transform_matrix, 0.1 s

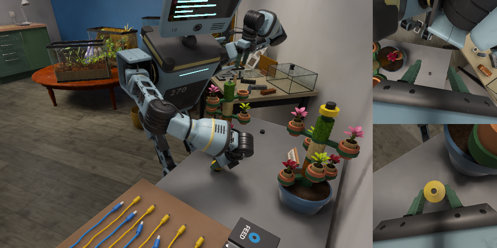R 469 -98 735, -57 1 -82, 1 100 0, 47. L 236 249 1059, -21 -5 -98, -24 97 1, 64. Base. Camera 1002 -637 1373, -71 50 -50, 59 81 -2
right matrix: -0.819 0.008 -0.574 0.469 0.006 1.000 0.005 -0.098 0.574 0.001 -0.819 0.735; gripper: 0.047
left matrix: -0.947 -0.244 -0.208 0.236 -0.240 0.970 -0.045 0.249 0.213 0.007 -0.977 1.059; gripper: 0.064
base: 0.000 0.000 0.000

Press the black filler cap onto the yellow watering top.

right matrix: -0.820 0.009 -0.573 0.475 0.006 1.000 0.006 -0.094 0.573 0.001 -0.820 0.775; gripper: 0.045
left matrix: -0.950 -0.245 -0.192 0.260 -0.241 0.970 -0.044 0.258 0.196 0.005 -0.980 1.034
